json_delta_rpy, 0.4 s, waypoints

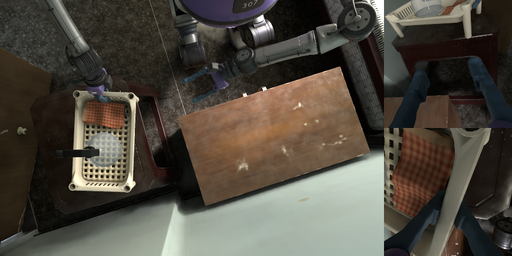R 305 -571 231, 32 -12 -94, -88 32 -35, 3. L 375 -267 241, 11 -93 -34, -99 -14 4, 60. Camera 562 -335 1220, -6 3 -100, 30 95 1

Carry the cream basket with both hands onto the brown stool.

{"right": {"position": {"x": -6.0, "y": -63.4, "z": 1.6}, "rotation": {"roll": -0.8, "pitch": -0.6, "yaw": 8.1}, "grip": 0.00}, "left": {"position": {"x": 9.7, "y": 47.5, "z": 22.5}, "rotation": {"roll": 0.0, "pitch": 0.0, "yaw": -0.2}}}
